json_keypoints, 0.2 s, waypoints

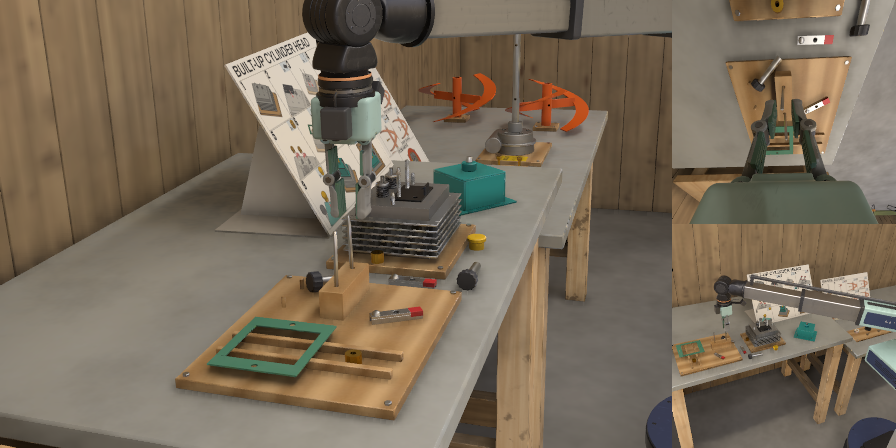R 571 771 119, 0 -1 -100, -100 -1 0, 19. Base. Camera 205 1755 446, 35 -88 -32, -94 -35 -4
{"arm": {"points": [571.1, 771.4, 239.1, 590.3, 770.8, 119.0, 551.1, 770.3, 119.2]}, "base": [0.0, 0.0, 0.000]}

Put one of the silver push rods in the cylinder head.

{"arm": {"points": [572.0, 771.6, 228.1, 591.0, 771.1, 108.0, 552.3, 770.6, 108.2]}, "base": [0.0, -0.1, 0.000]}
